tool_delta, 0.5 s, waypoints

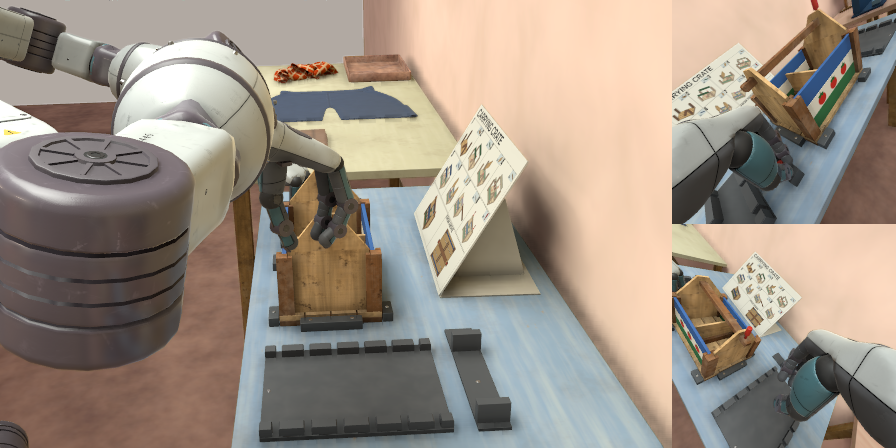R -52 397 933, 1 100 0, 88 0 47, 24, tips 21 36 153, 30 80 155, 6 81 154. L -109 573 1398, 5 100 -3, -89 6 46, 0, tips 22 -47 153, 29 -64 154, 5 -69 155. Base. Camera 623, -1 38 92, 100 3 0

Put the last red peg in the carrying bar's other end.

R543543492507500499501t500500500i500500500m500500500 L500497468500500501500t501490498i500504498m501505498 B500500500
